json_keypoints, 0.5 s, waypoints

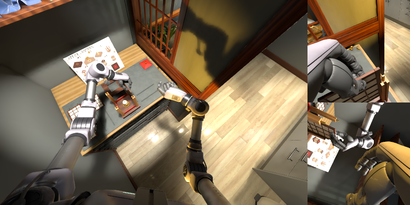R 540 -21 424, 91 36 -22, -34 93 11, 50, tips 15 14 124, 23 79 125, 5 79 125, -11 40 66, -27 38 60. L 554 234 285, -29 -22 -93, -63 77 2, 0, tips 14 -36 124, 21 -52 124, 5 -51 123, -12 -43 56, -28 -40 51. Base. Camera 215 7 949, 36 5 -93, 13 -99 0
{"right": {"points": [431.1, -63.2, 449.6, 552.0, -53.2, 419.8, 528.3, 12.0, 427.3], "thumb": [15.1, 14.2, 124.3], "index": [23.4, 78.9, 125.4], "middle": [5.0, 79.1, 125.2], "ring": [-11.3, 40.3, 66.1], "little": [-27.0, 37.6, 59.6]}, "left": {"points": [588.3, 260.0, 397.3, 547.3, 242.0, 285.5, 560.1, 226.4, 285.1], "thumb": [14.1, -36.3, 123.7], "index": [20.9, -52.2, 124.0], "middle": [5.0, -50.8, 122.9], "ring": [-11.8, -42.7, 56.1], "little": [-27.7, -40.1, 50.9]}, "base": [0.0, 0.0, 0.000]}

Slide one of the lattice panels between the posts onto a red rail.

{"right": {"points": [431.5, -62.9, 450.3, 552.2, -53.0, 419.6, 528.7, 12.2, 427.4], "thumb": [15.2, 14.3, 124.3], "index": [23.5, 78.9, 125.4], "middle": [5.0, 78.5, 125.2], "ring": [-11.5, 40.3, 65.3], "little": [-27.2, 37.7, 59.0]}, "left": {"points": [587.1, 259.6, 335.4, 546.8, 241.7, 223.4, 559.5, 226.3, 223.0], "thumb": [19.1, -63.3, 111.7], "index": [19.9, -40.1, 118.6], "middle": [5.0, -38.6, 115.7], "ring": [-11.7, -42.8, 56.1], "little": [-27.5, -40.2, 50.9]}, "base": [0.2, -0.2, 0.001]}
